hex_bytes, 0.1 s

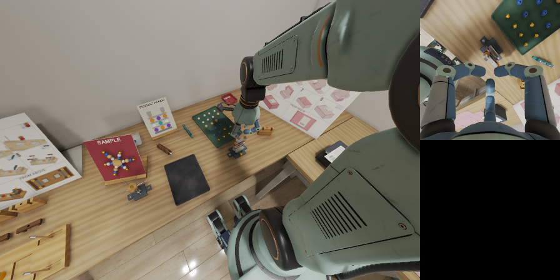R 123 445 349, 1 100 0, 66 0 75, 18, tips 0 -17 133, 14 8 133, -15 9 133. Base. Head -28 55. Camera 605, 0 82 57, 100 0 0

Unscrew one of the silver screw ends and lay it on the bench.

7F17F88077EC809A51E00800800800800800800800800800800800800800800
